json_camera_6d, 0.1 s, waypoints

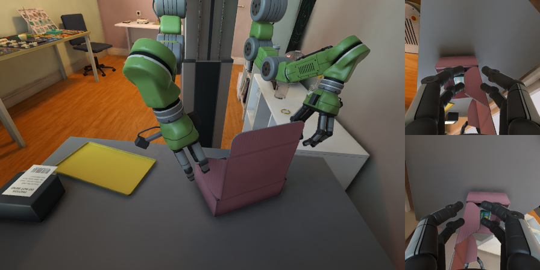R -22 77 498, 27 78 56, -40 -44 80, 32, tips 18 -24 147, 18 24 146, -18 24 146, -18 -24 146. L 313 11 625, -29 89 34, 39 43 -81, 31, tips 19 24 147, 18 -23 147, -18 -23 147, -18 24 147. Base. Camera 541, 6 -82 -57
{"right": {"position": [-0.022, 0.077, 0.498], "rotation": [-0.875, 0.445, -0.192, -0.399, -0.439, 0.805], "gripper": 0.032, "thumb": [0.018, -0.024, 0.147], "index": [0.018, 0.024, 0.146], "middle": [-0.018, 0.024, 0.146], "ring": [-0.018, -0.024, 0.146]}, "left": {"position": [0.313, 0.011, 0.625], "rotation": [0.873, 0.108, 0.475, 0.389, 0.434, -0.813], "gripper": 0.031, "thumb": [0.019, 0.024, 0.147], "index": [0.018, -0.023, 0.147], "middle": [-0.018, -0.023, 0.147], "ring": [-0.018, 0.024, 0.147]}, "base": [0.000, 0.000, 0.000]}

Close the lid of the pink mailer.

{"right": {"position": [0.014, 0.092, 0.478], "rotation": [-0.810, 0.503, -0.301, -0.524, -0.392, 0.756], "gripper": 0.032, "thumb": [0.018, -0.024, 0.146], "index": [0.018, 0.024, 0.146], "middle": [-0.018, 0.024, 0.146], "ring": [-0.018, -0.024, 0.147]}, "left": {"position": [0.308, 0.034, 0.589], "rotation": [0.918, 0.174, 0.355, 0.248, 0.447, -0.860], "gripper": 0.032, "thumb": [0.019, 0.024, 0.147], "index": [0.018, -0.025, 0.147], "middle": [-0.018, -0.025, 0.146], "ring": [-0.018, 0.024, 0.147]}, "base": [0.000, 0.000, 0.000]}
